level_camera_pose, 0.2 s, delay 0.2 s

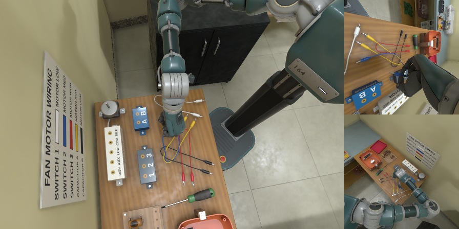R 13 724 202, -51 86 -3, 65 36 -67, 1, tips 18 34 107, 19 56 108, 6 45 63, -10 43 56, -22 42 51. Base. Camera 865, 5 94 33, 100 -6 0
R503681300449586497565536433001t500500500i500500500m500500500r500500500l500500500 B500500500

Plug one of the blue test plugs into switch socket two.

R495679284432571484551531420000t501509496i502493496m500499501
